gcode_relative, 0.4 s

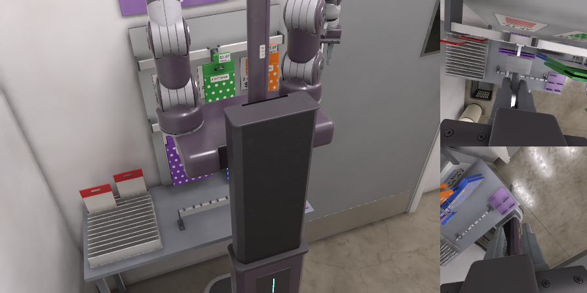R 244 -375 616, 0 -1 -100, -50 -87 0, 26. L 366 155 684, 18 0 -98, 1 -100 0, 12. Base. Camera -817 309 1184, 77 -20 -61, -30 -95 -6

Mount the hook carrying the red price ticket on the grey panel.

T1 G91 G1 X0.4 Y-0.1 Z-0.1
T2 G91 G1 X4.0 Y-0.2 Z0.6 A0.0 B0.0 C0.0 S7.3
